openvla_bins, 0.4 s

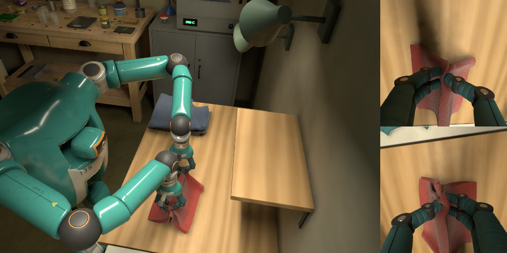R -69 286 1002, 2 76 65, -97 -13 18, 3, tips 0 -11 143, 12 10 144, -12 9 144. L -31 177 1124, 1 76 65, 98 13 -17, 2, tips 0 9 143, 12 -10 145, -12 -9 144. Base. Camera 1783, 3 -75 -66

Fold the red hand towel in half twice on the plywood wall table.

144 111 109 126 133 122 0 128 128 128 128 128 128 128 128 128 144 111 109 128 133 123 0 128 128 128 128 128 128 128 128 128 128 128 128
